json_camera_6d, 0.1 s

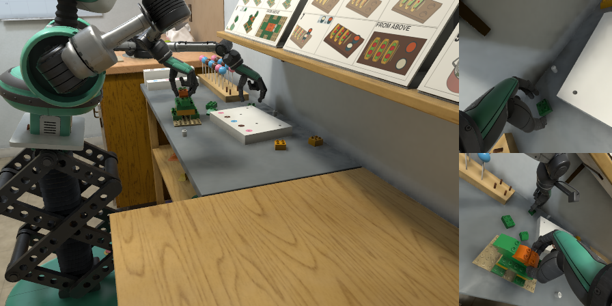R -164 -219 1358, 2 91 41, 98 -10 18, 28, tips 15 22 125, 24 66 125, 7 66 126, -10 40 66, -21 39 60. L 86 -214 1481, 1 92 39, -100 -1 5, 52, tips 15 -13 125, 24 -81 126, 6 -80 126, -10 -40 66, -21 -39 59. Base. Camera 1267, -1 -91 -40
{"right": {"position": [-0.164, -0.219, 1.358], "rotation": [-0.205, -0.397, 0.895, 0.979, -0.099, 0.180], "gripper": 0.028, "thumb": [0.015, 0.022, 0.125], "index": [0.024, 0.066, 0.125], "middle": [0.007, 0.066, 0.126], "ring": [-0.010, 0.040, 0.066], "little": [-0.021, 0.039, 0.060]}, "left": {"position": [0.086, -0.214, 1.481], "rotation": [-0.050, 0.392, -0.919, -0.999, -0.006, 0.051], "gripper": 0.052, "thumb": [0.015, -0.013, 0.125], "index": [0.024, -0.081, 0.126], "middle": [0.006, -0.080, 0.126], "ring": [-0.010, -0.040, 0.066], "little": [-0.021, -0.039, 0.059]}, "base": [0.000, 0.000, 0.000]}

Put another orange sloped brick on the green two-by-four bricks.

{"right": {"position": [-0.165, -0.218, 1.359], "rotation": [-0.205, -0.397, 0.895, 0.979, -0.099, 0.180], "gripper": 0.011, "thumb": [0.019, 0.063, 0.108], "index": [0.021, 0.046, 0.118], "middle": [0.006, 0.050, 0.118], "ring": [-0.010, 0.040, 0.063], "little": [-0.021, 0.039, 0.057]}, "left": {"position": [0.086, -0.214, 1.481], "rotation": [-0.050, 0.392, -0.919, -0.999, -0.006, 0.051], "gripper": 0.052, "thumb": [0.015, -0.014, 0.125], "index": [0.024, -0.081, 0.126], "middle": [0.006, -0.081, 0.126], "ring": [-0.010, -0.040, 0.065], "little": [-0.021, -0.039, 0.059]}, "base": [0.000, 0.000, 0.000]}
